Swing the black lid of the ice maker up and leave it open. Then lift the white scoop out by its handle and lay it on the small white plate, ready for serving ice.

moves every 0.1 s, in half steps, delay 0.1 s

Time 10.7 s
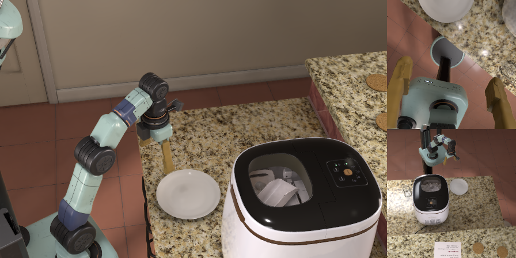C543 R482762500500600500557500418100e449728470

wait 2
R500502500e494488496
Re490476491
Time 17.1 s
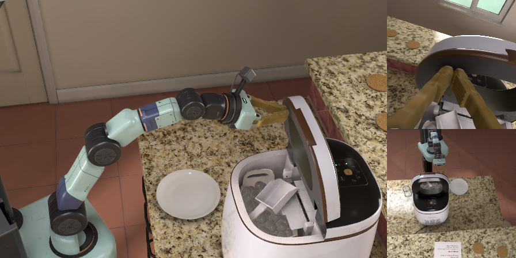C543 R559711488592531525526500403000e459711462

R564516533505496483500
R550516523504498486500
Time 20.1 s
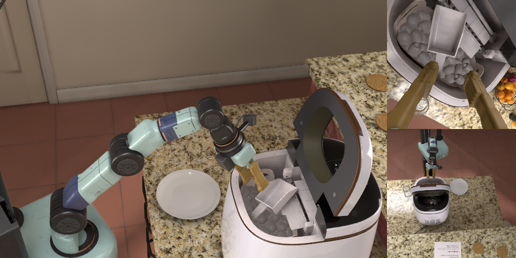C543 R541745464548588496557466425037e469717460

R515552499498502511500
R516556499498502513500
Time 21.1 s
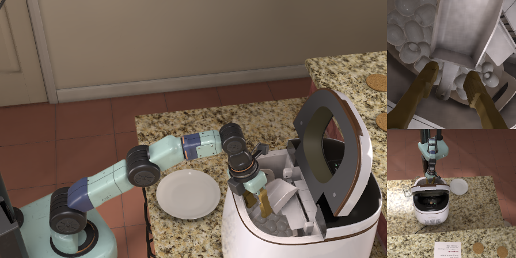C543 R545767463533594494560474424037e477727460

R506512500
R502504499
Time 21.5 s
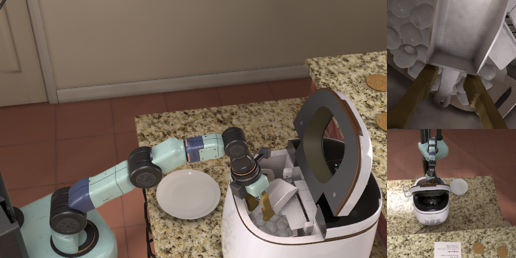C543 R546770463533594494560474424037e478728460

R500500500
hold
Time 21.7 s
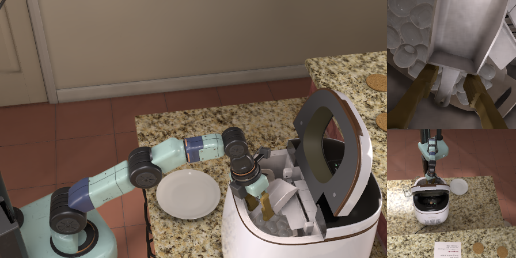C543 R546770463533594494560474424037e478728460

hold
hold
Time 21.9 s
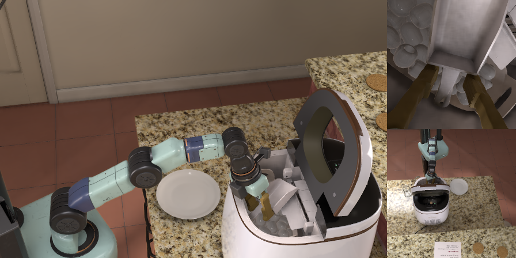C543 R546770462533594494560474424029e478728460

hold
hold
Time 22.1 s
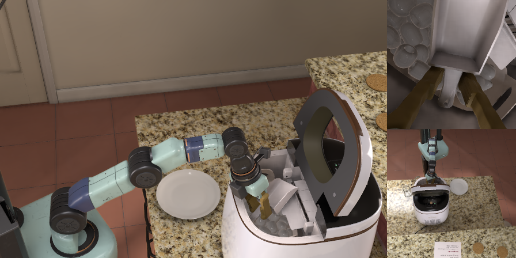C543 R546770463533594494560474424023e478728460

hold
R506486494499494496500
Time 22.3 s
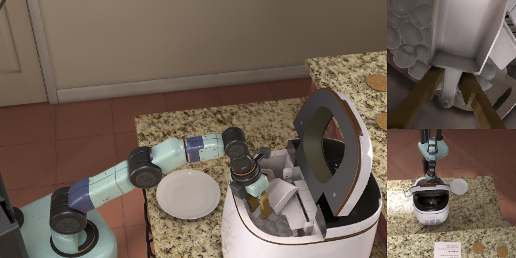C543 R546770463533594494560474424023e478728460

R512472485495488493500
R512464481494480489500
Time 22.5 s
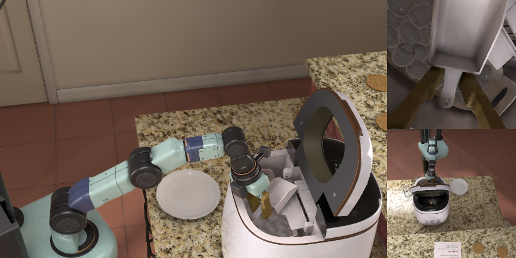C543 R547768462535594494562472426023e478728460

R515462482494476487500
R511464488492474488500
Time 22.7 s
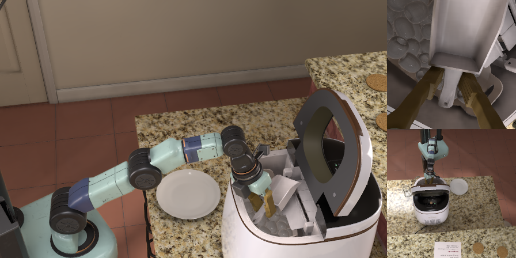C543 R548765460538592494565469430023e478727459

R506470494490472491500
R502472499490470495500
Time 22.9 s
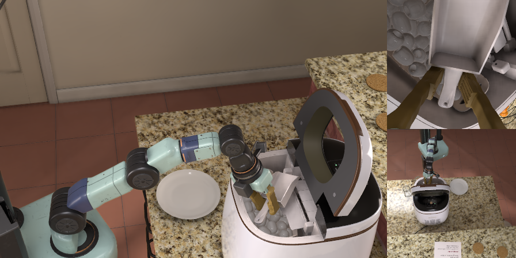C543 R549760458543590496571463440023e477726458

R497472503490470497500
R490470508490468497500
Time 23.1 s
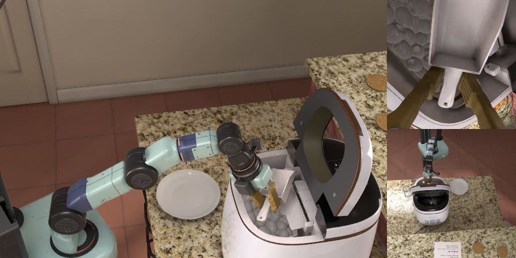C543 R549757459545589497577460450023e476725457

R484466510490468495500
R479458514490466495500
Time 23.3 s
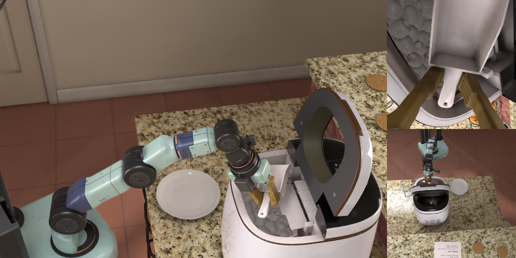C543 R548754459546589500582457461023e475724457

R476454515490468495500
R482470510493480498500
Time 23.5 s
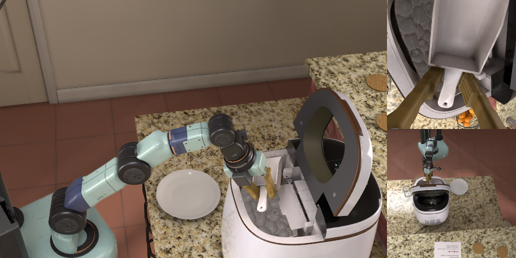C543 R546749461548588502585454473023e473721457

hold
hold
